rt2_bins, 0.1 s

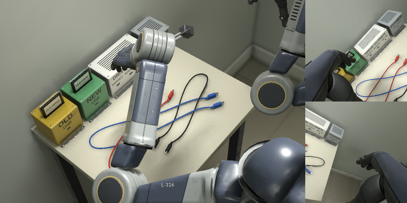R 469 -158 341, 0 0 -100, 100 0 0, 96, tips 15 -12 123, 21 106 124, 4 106 125, -13 107 122, -28 104 102. L 549 191 260, 0 0 -100, -100 0 0, 96, tips 15 12 123, 21 -106 124, 4 -106 125, -13 -107 122, -28 -104 102. Base. Camera -126 545 1112, 54 -31 -78, -57 -82 -7

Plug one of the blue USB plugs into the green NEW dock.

0 128 128 128 128 128 128 0 128 128 128 128 128 128 128 128 128 128 128 128 128 128 128 128 128 128 128 128 128 0 128 128 128 128 128 128 128 128 128 128 128 128 128 128 128 145 119 129
